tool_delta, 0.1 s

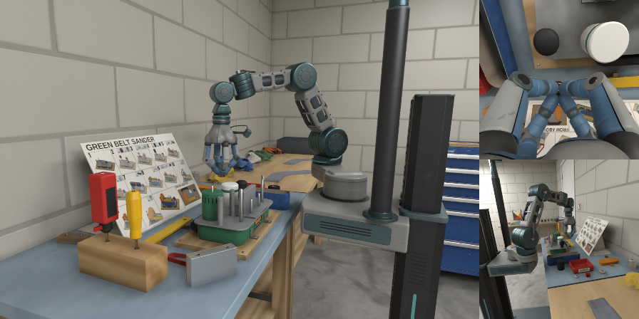R -61 216 1043, -1 100 0, -94 0 -34, 7, tips 0 -14 153, 13 0 153, 0 11 152, -13 0 153. Base. Camera 370, 0 17 99, 100 -1 0

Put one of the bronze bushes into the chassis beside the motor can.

R560505486501501487493t500507496i484500490m500486491r516500490 B500500500
